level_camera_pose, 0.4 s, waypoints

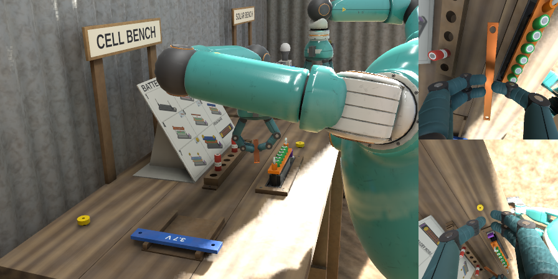R 324 279 1313, 0 100 0, 74 0 -68, 8, tips 0 -13 146, 12 12 147, -12 12 147. L 104 379 1040, 0 100 0, 100 0 -8, 7, tips 0 13 129, 12 -11 131, -12 -11 131. Base. Camera 1322, -1 31 95, 100 4 0
R581570578500600500574500432008t500500500i500500500m500500500 L526595510500600500600500492007t500500500i500500500m500500500 B500500500

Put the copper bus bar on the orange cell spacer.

R581570578500600501574500433008t500499500m500499500 L535595522500600500594500467000t500497498i500503498m500503498
